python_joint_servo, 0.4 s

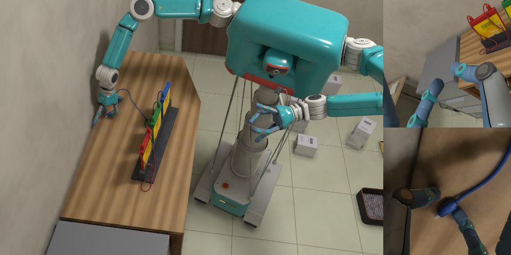R joints 72 78 -114 72 112 -42 -86, 446 -592 12, 9 -5 -99, 7 100 -5, 24, tips 0 -19 123, 96 0 108, 0 18 122, -94 0 111. L joints 103 60 -106 128 -16 -35 -147, 477 35 326, 62 -75 -21, -77 -64 0, 16, tips 0 15 123, 96 0 108, 0 -15 123, -96 0 108. Torso joints 525. Base. Camera 1236 119 1196, -58 -23 -78, -44 90 6
right.servo_j([1.254, 1.357, -1.982, 1.263, 1.955, -0.741, -1.496])
right.gripper.move(0.024)
right.move_thumb(0.000, -0.019, 0.123)
right.move_index(0.096, 0.000, 0.108)
right.move_middle(0.000, 0.018, 0.122)
right.move_ring(-0.094, 0.000, 0.111)
left.servo_j([1.790, 1.047, -1.844, 2.242, -0.284, -0.611, -2.570])
left.gripper.move(0.016)
left.move_thumb(0.000, 0.015, 0.123)
left.move_index(0.096, 0.000, 0.108)
left.move_middle(0.000, -0.015, 0.123)
left.move_ring(-0.096, 0.000, 0.108)
torso.move(0.525)
base.move(0.000, 0.000, 0.000)

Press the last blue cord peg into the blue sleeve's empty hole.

right.servo_j([1.244, 1.348, -1.982, 1.252, 1.957, -0.738, -1.500])
right.gripper.move(0.015)
right.move_thumb(0.000, -0.014, 0.123)
right.move_middle(0.000, 0.014, 0.123)
right.move_ring(-0.097, 0.000, 0.108)
left.servo_j([1.791, 1.044, -1.844, 2.239, -0.282, -0.611, -2.570])
left.move_ring(-0.096, 0.000, 0.109)
